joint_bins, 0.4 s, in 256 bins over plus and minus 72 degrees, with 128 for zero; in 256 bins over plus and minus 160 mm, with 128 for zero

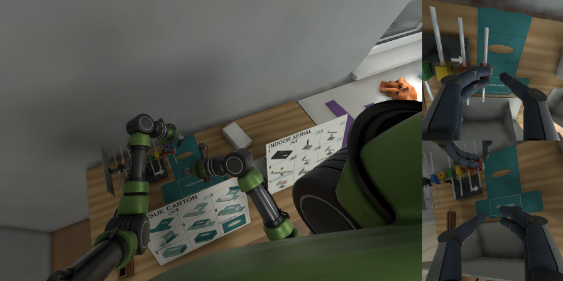R joints -11 -27 137 47 -73 98, 372 -66 1012, 43 22 -88, -3 -97 -25, 24, tips 0 -21 145, 12 20 146, -12 20 146. L joints -18 16 86 41 -85 113, 543 -19 933, 1 -7 -100, 3 -100 7, 15, tips 0 21 146, 12 -12 142, -12 -12 142. Torso joints 720. Base. Camera 90 -24 1709, 47 -18 -86, -36 -93 0

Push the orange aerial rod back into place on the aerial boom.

128 128 128 128 128 128 49 128 128 128 128 128 128 128 128 128 128 128 128 128 128 127 66 128 128 128 128 121 130 128 122 129 128 128 128 128
